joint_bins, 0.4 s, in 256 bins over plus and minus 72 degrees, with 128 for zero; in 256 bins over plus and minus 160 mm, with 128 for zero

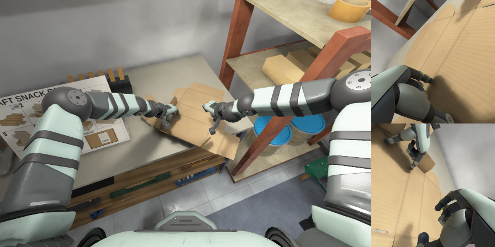R joints 112 26 40 103 20 24 -59, 567 -113 91, 21 -12 -97, 82 57 10, 28, tips 13 11 90, 13 67 91, 5 36 63, -9 34 56. L joints 97 14 36 74 5 2 -57, 609 66 14, 5 -3 -100, -78 63 -6, 54, tips 13 6 105, 12 -85 105, 5 -36 62, -9 -34 55. Torso joints 747. Base. Head 0 55. Camera 125 1 669, 57 0 -82, 0 -100 0

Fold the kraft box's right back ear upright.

125 108 148 139 183 143 209 89 128 128 128 128 128 128 128 128 128 128 128 128 128 128 128 128 128 128 128 123 128 128 128 128 128 128 128 128 128 128 128 128 128 128 128 128 128 128
